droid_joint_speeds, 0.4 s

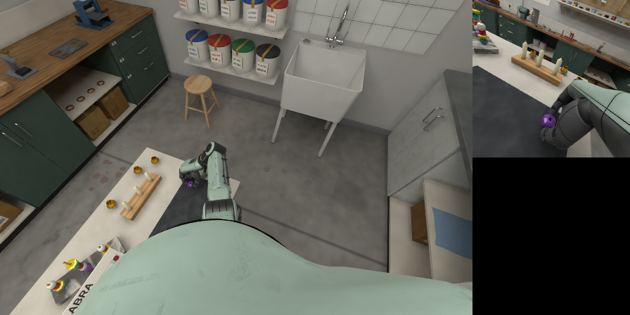R joints 12 28 49 41 -76 -70, 624 36 23, -21 16 -97, 60 80 0, 15, tips 20 32 149, 21 80 150, 8 52 87, -13 49 77. Torso joints 841. Base. Camera 98 -23 953, 53 -18 -83, -32 -95 0

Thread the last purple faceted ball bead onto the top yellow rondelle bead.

[0.00, 0.00, 0.00, 0.00, 0.00, 0.00, 1.00, 0.000, 0.003, 0.000, 0.000, -0.003, -0.001, 0.000, 0.001, -0.010, 0.000, 0.000, -0.008, 0.000, 0.000, 0.000, 0.000]
